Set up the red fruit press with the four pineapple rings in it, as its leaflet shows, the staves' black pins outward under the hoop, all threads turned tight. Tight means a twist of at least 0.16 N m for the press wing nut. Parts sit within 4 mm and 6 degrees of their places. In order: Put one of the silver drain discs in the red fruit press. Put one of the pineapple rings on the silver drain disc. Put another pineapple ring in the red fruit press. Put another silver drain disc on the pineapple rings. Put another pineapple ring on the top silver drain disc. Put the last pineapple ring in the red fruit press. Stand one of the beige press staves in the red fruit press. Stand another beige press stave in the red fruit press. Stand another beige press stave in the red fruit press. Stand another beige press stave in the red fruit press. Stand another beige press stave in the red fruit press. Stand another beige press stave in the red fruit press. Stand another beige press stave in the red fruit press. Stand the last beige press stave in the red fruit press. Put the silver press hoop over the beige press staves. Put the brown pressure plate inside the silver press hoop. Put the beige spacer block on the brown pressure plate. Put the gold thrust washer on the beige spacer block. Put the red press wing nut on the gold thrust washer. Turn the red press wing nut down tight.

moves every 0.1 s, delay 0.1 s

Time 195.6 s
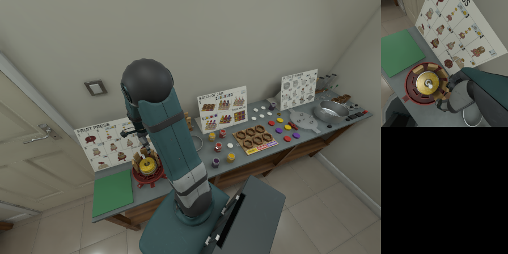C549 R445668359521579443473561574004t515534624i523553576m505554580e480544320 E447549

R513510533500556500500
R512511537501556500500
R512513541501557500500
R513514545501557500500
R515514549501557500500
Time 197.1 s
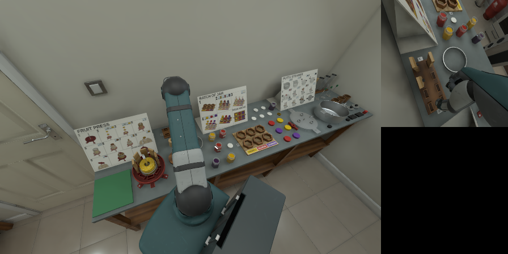C549 R471687443462580546551560438004t515534624i523553576m505554580e488580361 E447549

R514507531501520500500
R509504519501512500500
R504502510501506500500
R501501504501503500500
R500500501
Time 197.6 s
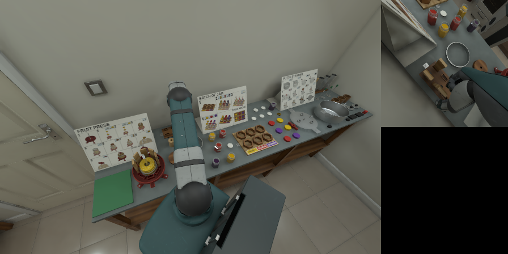C549 R476689454473580554536560429004t515534624i523553576m505554580e489590366 E447549

R500500500
hold
hold
R500509501
R500519501
R499523501
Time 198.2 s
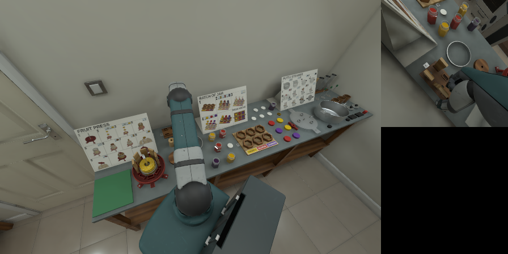C549 R476693454473580554536560429004t515534624i523553576m505554580e489593367 E447549

R499522501
R500519501
R500514501
R500507500
hold
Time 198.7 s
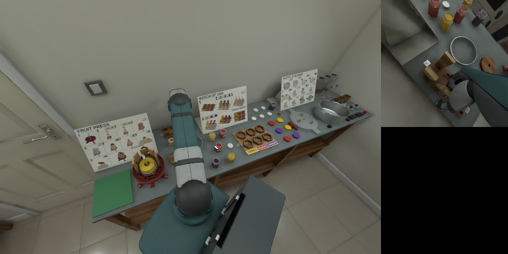C549 R476702454473580554536560429004t515534624i523553576m505554580e489599369 E447549

hold
R500500500
hold
Rt500487500
Rt500502500
Rt503523494
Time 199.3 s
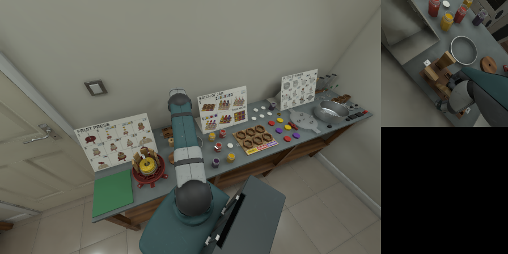C549 R476702455473580554536560429010t515528624i523553576m505554580e489599369 E447549

hold
hold
Rt502513494i500499500
Rt502513493m500499500
Rt502514493
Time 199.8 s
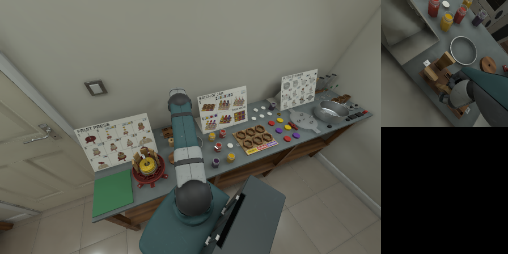C549 R476702454473580553536560429000t518552619i523554577m505555580e489599369 E447549

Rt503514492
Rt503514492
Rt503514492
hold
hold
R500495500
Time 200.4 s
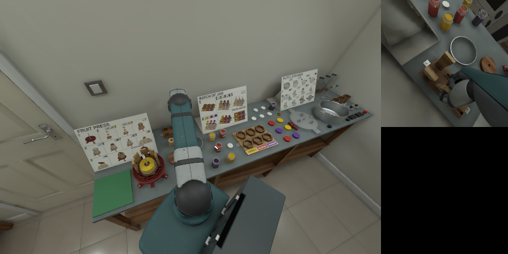C549 R476702454473580554536560429000t518553618i523554576m505555580e489599369 E447549

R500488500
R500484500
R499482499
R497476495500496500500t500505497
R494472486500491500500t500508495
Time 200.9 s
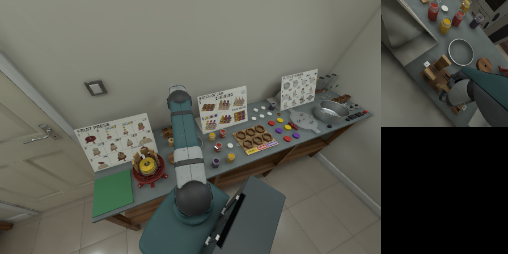C549 R475693453471580553538560430000t519553618i523554577m505554580e489592367 E447549

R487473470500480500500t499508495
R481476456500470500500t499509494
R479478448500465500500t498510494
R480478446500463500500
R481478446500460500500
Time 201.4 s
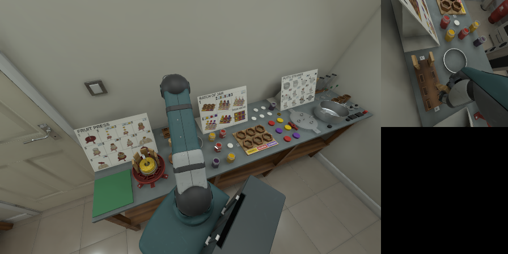C549 R465680430448579532568561460000t518553618i523553577m505554580e487567353 E447549

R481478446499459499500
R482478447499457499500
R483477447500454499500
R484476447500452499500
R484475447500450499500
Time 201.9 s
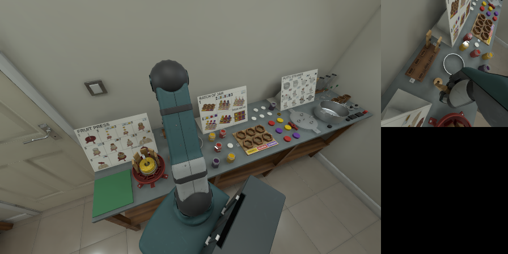C549 R455666396443580480574560531000t518552618i523553577m505555580e487550334 E447549

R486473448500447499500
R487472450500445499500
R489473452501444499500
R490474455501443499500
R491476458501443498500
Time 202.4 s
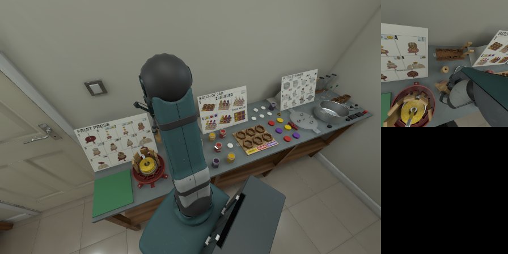C549 R451652368489582444511557581000t518552618i523553577m505555580e489539314 E447549

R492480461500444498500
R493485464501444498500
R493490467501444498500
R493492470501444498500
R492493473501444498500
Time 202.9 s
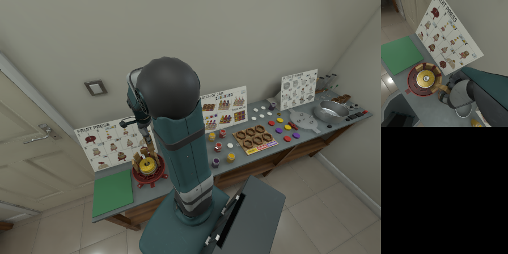C549 R450646350544583466436556552000t518552618i523553577m505555580e492536301 E447549

R491494476502444498500
R491494478502444499500
R489495480502444498500t501505499
R487499483502444498500t503510495
R482515487502444498500t502511494
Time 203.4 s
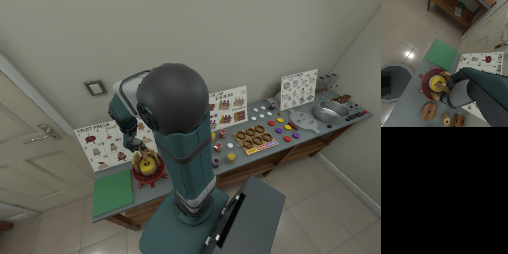C549 R445645342552582526423558473000t519552618i523553577m505555581e495534294 E447549

R478532490502445499500t502510494
R476546491502448499500
R477554492502452499500
R483554494502466500500
R490548496501481500500
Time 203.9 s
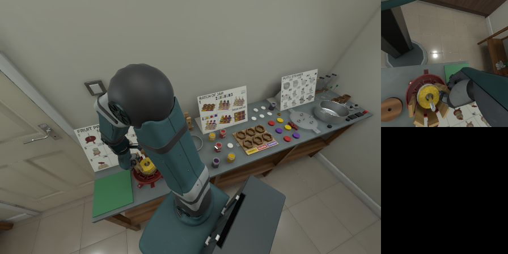C549 R434668340520579558465561429000t519553618i523553577m505554581e477539303 E447549

R495535498501492500500
R498522499
R500511499t499504499
R500505499t499508495
Rt499509495
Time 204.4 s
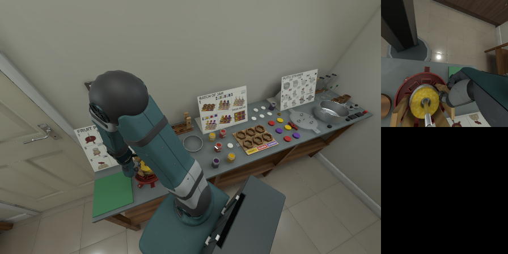C549 R432679339515579559470561427000t518552619i523553577m505554581e468544308 E447549

R500500500500500500500t498509495
Rt499509494
Rt499510494
hold
hold
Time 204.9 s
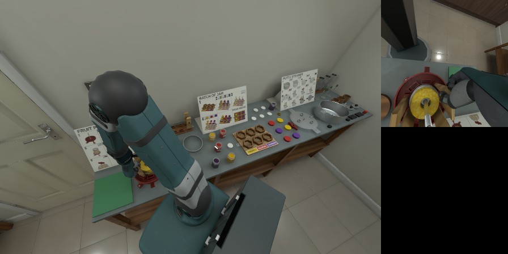C549 R432679339515579559470561427000t518552618i523553577m505555580e468544308 E447549

R500501500501501501500
R500503499501501502500
R501504498
R503504498
R504503498
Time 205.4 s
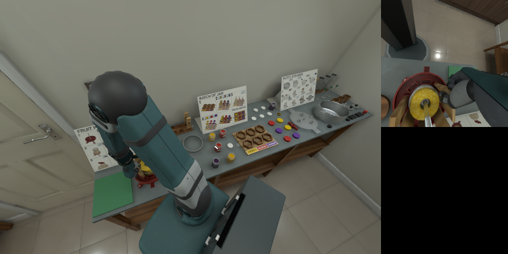C549 R433681339515579560468561428000t518552618i523553577m505555580e468544308 E447549

R504503498
R502503499
R500504500
hold
R500503502
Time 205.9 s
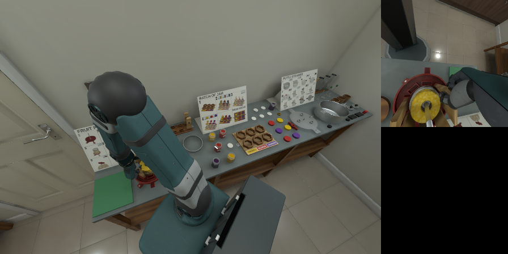C549 R433682338515579560468561428000t516552618i523553576m505554580e467544308 E447549

R500502502
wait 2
R500501501
R501499501
R501498501
R500498500
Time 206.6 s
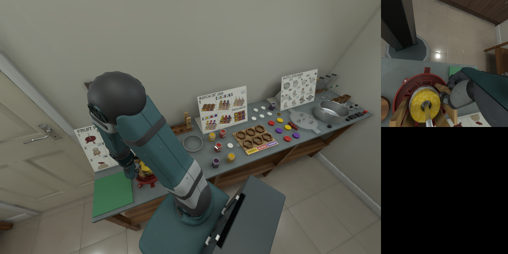C549 R434681338515579560469561427000t516552618i523553576m505555580e468544308 E447549

R500498500
hold
hold
hold
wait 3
R499499500501502502500
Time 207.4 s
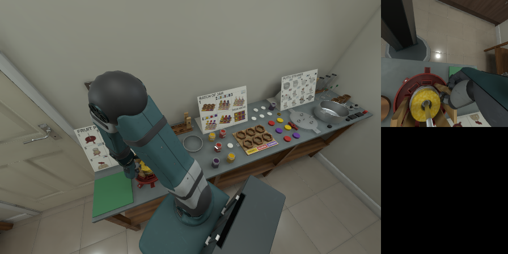C549 R433681338515579560469561427000t516552618i523553576m505555580e468544308 E447549

R497498501501503503500
R497498501501502502500
R499500500501502501500
R501503499500501501500
R503504499
